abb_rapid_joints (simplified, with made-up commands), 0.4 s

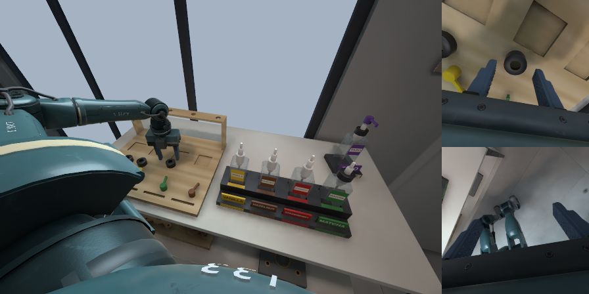R joints 141 75 -111 115 -66 110 -118, 339 -351 1151, 0 0 -100, -34 -94 0, 110. L joints 81 92 -99 98 -92 71 45, 345 527 865, 0 0 -100, 63 -78 0, 57. Torso joints 400. Base. Head 39 40. Camera 95 54 1337, 59 48 -65, 64 -77 0
T_ROB_R: MoveAbsJ [141.1,74.7,-111.3,114.6,-66.0,110.1,-118.5], v10, fine, tool0;
T_ROB_R: g_MoveTo 110.0;
T_ROB_L: MoveAbsJ [80.5,91.6,-99.3,97.6,-92.3,71.4,45.1], v10, fine, tool0;
T_ROB_L: g_MoveTo 57.3;
Set_torso [400.3];
Set_base [0.0,0.0,0.0];
Set_head [39.4,40.5];

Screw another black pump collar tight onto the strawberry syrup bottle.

T_ROB_L: MoveAbsJ [77.9,89.8,-101.0,96.0,-92.6,67.0,45.3], v80, fine, tool0;
